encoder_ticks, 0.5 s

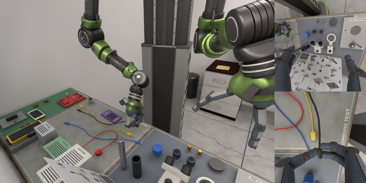R joints -80 -26 91 -43 -70 -76, 180 -63 54, 0 0 -100, -99 13 0, 3, tips 0 -12 128, 12 8 130, -12 10 130. L joints 15 -19 131 -18 -97 -127, 330 280 299, -5 -30 -95, 31 90 -30, 126, tips 0 75 145, 12 -74 147, -12 -74 147. Torso joints 824. Base. Camera 700 222 569, -78 -40 -48, -43 90 -5
1140,1757,3089,1559,1250,1182,3,0,-12,128,12,8,130,-12,10,130,2215,1833,3540,1848,945,608,126,0,75,145,12,-74,147,-12,-74,147,824,0,0,2048

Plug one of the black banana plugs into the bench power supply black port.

1393,1742,3317,1579,1129,988,0,0,-9,127,12,4,129,-12,7,129,2215,1833,3540,1848,945,608,126,0,75,145,12,-74,147,-12,-74,147,824,0,0,2048
